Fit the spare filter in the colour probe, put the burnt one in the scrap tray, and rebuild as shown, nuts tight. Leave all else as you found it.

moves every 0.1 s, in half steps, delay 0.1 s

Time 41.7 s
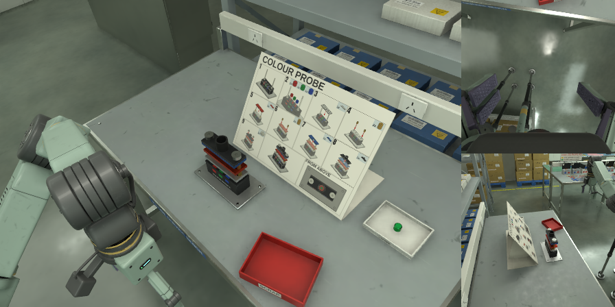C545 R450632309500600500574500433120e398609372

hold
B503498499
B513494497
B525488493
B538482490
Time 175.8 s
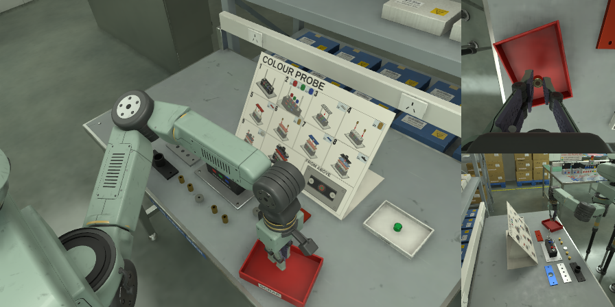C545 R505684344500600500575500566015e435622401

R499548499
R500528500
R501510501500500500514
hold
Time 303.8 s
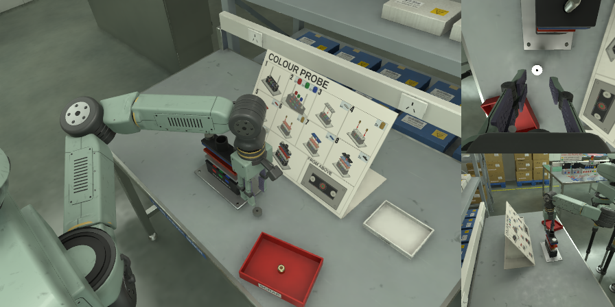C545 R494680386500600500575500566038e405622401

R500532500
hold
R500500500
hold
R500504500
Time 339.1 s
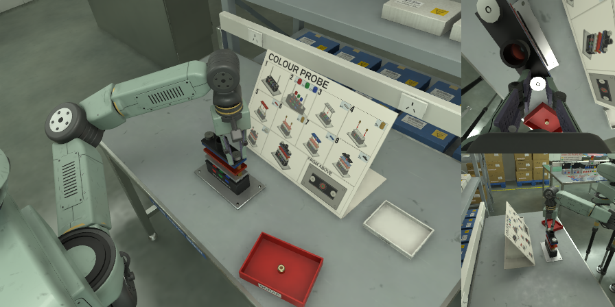C545 R484661406500600500598500520023e396622399

hold
R500500503500498500515
hold
hold
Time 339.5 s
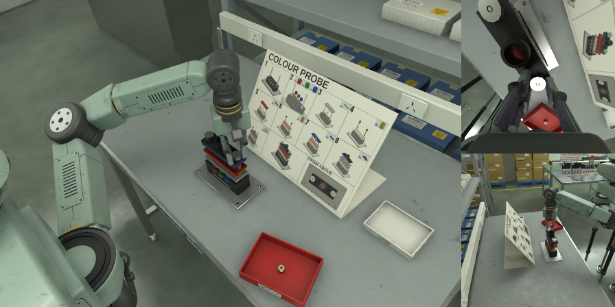C545 R484661407500600500598500520030e396622399

hold
hold
hold
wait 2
R497472497
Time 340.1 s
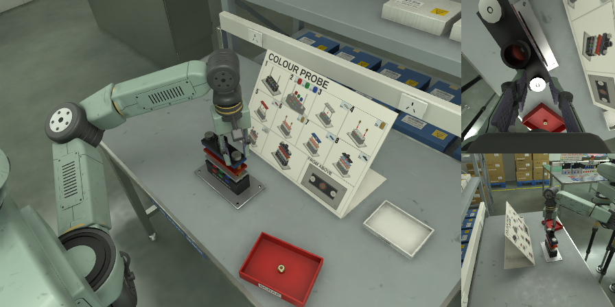C545 R484661407500600500598500521038e396622399

R490446490500500500522
R470432473
R449438455
R436448443
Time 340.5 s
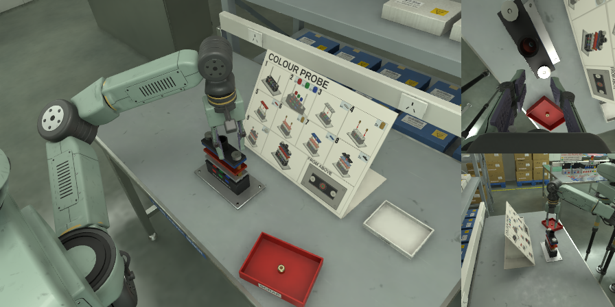C545 R478649402501600500598499521049e392617395

R433462440
R442476448
R456488462
R474494478
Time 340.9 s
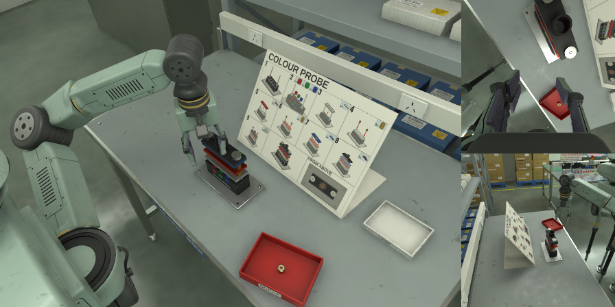C545 R466643391501600501598499521060e382615390

hold
hold
hold
hold
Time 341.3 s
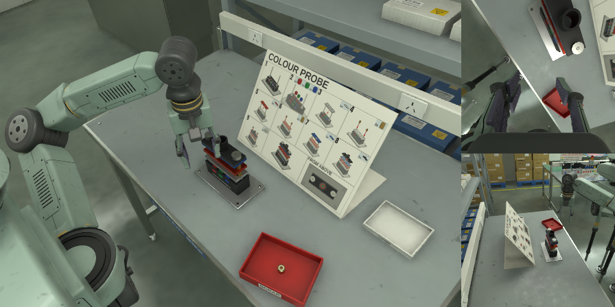C545 R465643390500600500598500521060e381615390

hold
hold
hold
hold
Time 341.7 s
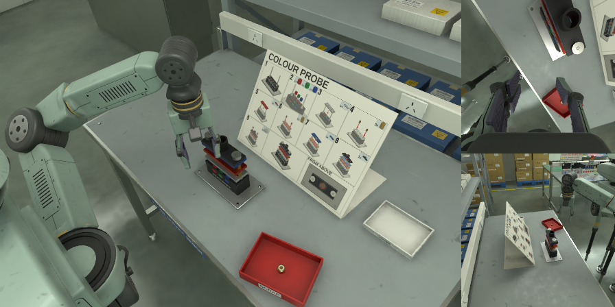C545 R465643390500600500598500521060e381615390

hold
hold
hold
hold
